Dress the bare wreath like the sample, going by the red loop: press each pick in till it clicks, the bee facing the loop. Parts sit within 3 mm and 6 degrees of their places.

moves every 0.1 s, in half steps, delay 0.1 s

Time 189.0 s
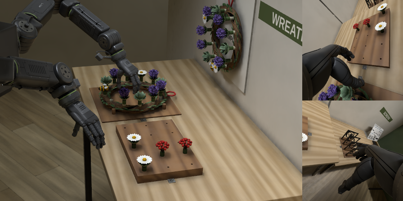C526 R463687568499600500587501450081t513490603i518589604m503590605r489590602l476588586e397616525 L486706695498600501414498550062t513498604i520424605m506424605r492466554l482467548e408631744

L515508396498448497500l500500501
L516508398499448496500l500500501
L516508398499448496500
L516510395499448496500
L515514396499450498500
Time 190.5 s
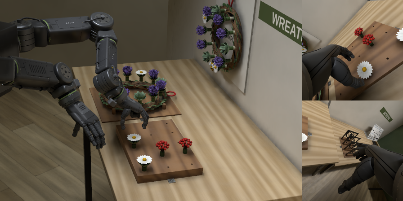C526 R463688568499600500587501450081t513490603i518589604m503590605r489590602l476588586e397615525 L494720643499600499403499476062t513498604i520424605m506424605r492466556l482467549e458649710

L498546494
L497528500
hold
hold
hold
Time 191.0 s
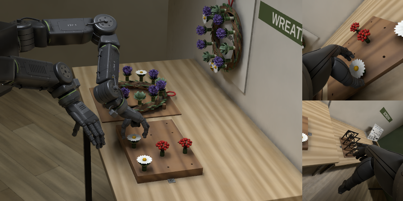C526 R463687568499600500587500450081t513490603i518589604m503590605r489590602l476588586e397615525 L494727642500600500404500474062t513498604i520424605m506424605r492466556l482467549e461649703

hold
L497502500t500497500i500502500m500501500
L497504500t500491500i500508500m500507500
L497504500t500487500i500513500m500512500
Lt500493500i500511500m500512500
Lt500500501i499500500m500501500
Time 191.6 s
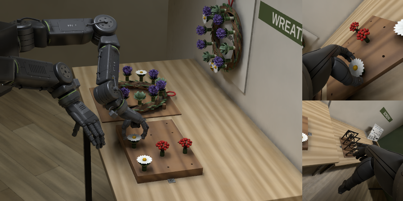C526 R463687568499600500587500450081t513490603i518589604m503590605r489590602l476588586e397615525 L494728642500600500404499474052t513493604i520429605m506428605r492466556l482467549e462649703

Lt500492500i499501500m499500500r500500499
Lt501483498i499504499m500503499r500500497l501500498
L497496500t501479497i500509500m500507499
L497482500i500510499m500508498
L497462500i499511499m500510498r500500498l500500498
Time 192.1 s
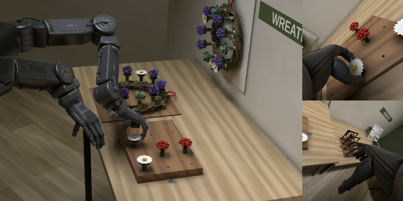C526 R463687568499600500587500450081t513490603i518589604m503590605r489590602l476588586e397615525 L494728642500600500404499474046t513489604i520431605m505431605r492466554l482467548e462649703

L497442502r500500498e497470512
Re502504499 L494428512r500500498l500500498e492454519
L486424538e475452544
L476428568t502481497r500500498l500499498
L469438598
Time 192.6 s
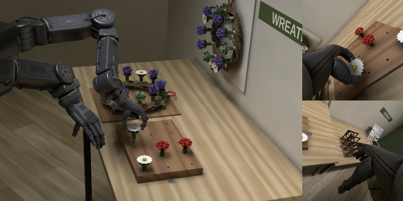C526 R463688568499600500587501450081t513490603i518589604m503590605r489590602l476588586e397615525 L494717644500600500404500474045t513489604i520432605m505431605r492466551l482467546e459643707

L463446618
L460456630r500499498l500499499
L457462632
L457468632
L457470632
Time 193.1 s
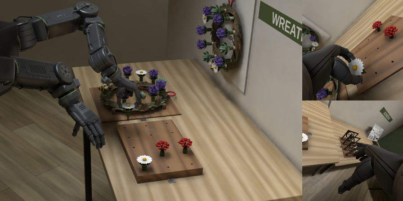C526 R463687569499600500587501450081t513490603i518589604m503590605r489590602l476588586e397615525 L487706667500600499404499474045t513489604i520432605m505431605r492466548l482465544e439645731

L456472635e336532571
L456474638t501481497r499499499l500500499e335504556
L456474641e334494539
L457474642e344488522
L457482640e350490510
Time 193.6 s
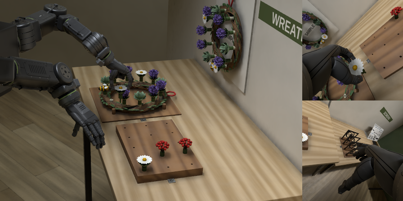C526 R463688568499600500587501450081t513490603i518589604m503590605r489590602l476588586e397616525 L478701694499600499403499474045t513489604i520432605m505431605r491465547l482465543e405650745

L457496640502502499500e363492498
L460516633e383494490
L463538620e406498488
L468562594e442504489
L476578565e470512493
